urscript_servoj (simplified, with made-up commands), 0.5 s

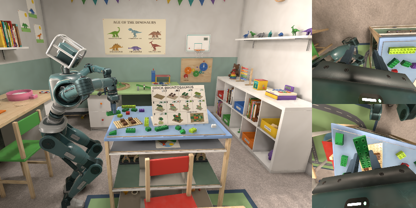R joints 133 63 -123 132 -73 84 50, 326 -247 131, 0 -2 -100, -21 98 -2, 30. L joints 123 67 -111 131 -74 89 -58, 328 251 132, -1 0 -100, 87 -50 -1, 54. Torso joints 257. Base. Camera 234 -1517 584, 29 91 -31, 95 -30 0
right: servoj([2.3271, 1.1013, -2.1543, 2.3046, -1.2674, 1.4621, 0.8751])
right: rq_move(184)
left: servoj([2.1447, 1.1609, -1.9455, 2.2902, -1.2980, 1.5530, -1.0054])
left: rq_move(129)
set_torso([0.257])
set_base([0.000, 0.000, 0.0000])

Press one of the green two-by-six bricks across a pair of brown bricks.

right: servoj([2.3284, 1.1003, -2.1531, 2.3069, -1.2672, 1.4617, 0.8783])
right: rq_move(254)
left: servoj([2.1449, 1.1632, -1.9460, 2.2906, -1.2983, 1.5540, -1.0069])
set_base([0.003, -0.018, 0.0783])
